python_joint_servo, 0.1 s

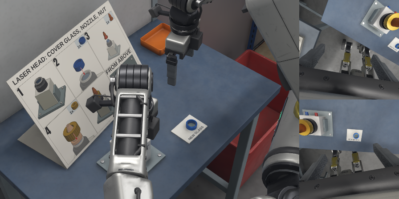R joints 118 37 -93 107 -65 96 -110, 385 -124 268, 0 0 -100, 0 -100 0, 110. L joints 120 46 -94 113 116 -98 67, 367 167 271, 0 0 -100, 0 -100 0, 110. Torso joints 418. Base. Camera 101 671 1039, 29 -62 -73, -91 -42 0
right.servo_j([2.056, 0.648, -1.631, 1.862, -1.133, 1.682, -1.913])
right.gripper.move(0.110)
left.servo_j([2.097, 0.806, -1.646, 1.964, 2.026, -1.710, 1.176])
left.gripper.move(0.110)
torso.move(0.418)
base.move(0.000, 0.000, 0.000)

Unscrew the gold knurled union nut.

right.servo_j([2.059, 0.651, -1.629, 1.869, -1.131, 1.682, -1.909])
left.servo_j([2.099, 0.808, -1.645, 1.970, 2.029, -1.710, 1.181])
base.move(0.046, -0.001, -0.029)
